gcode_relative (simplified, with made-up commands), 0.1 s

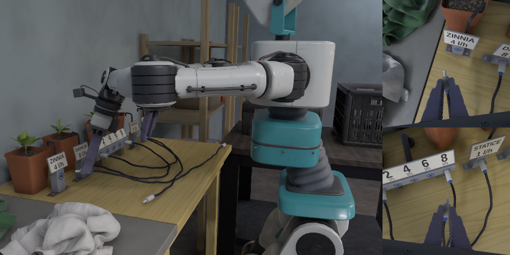R 554 -87 91, 32 -5 -95, -41 -91 -9, 12. L 564 275 88, 30 15 -94, 41 -91 -2, 12. Base. Camera 28 1024 413, 29 -93 -23, -95 -30 1

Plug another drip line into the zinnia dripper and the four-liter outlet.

T1 G91 G1 X11.3 Y13.0 Z-5.1 A0.0 B-0.1 C3.9 S0.0
T2 G91 G1 X10.8 Y0.3 Z-6.2 A0.1 B0.0 C-3.9 S0.0
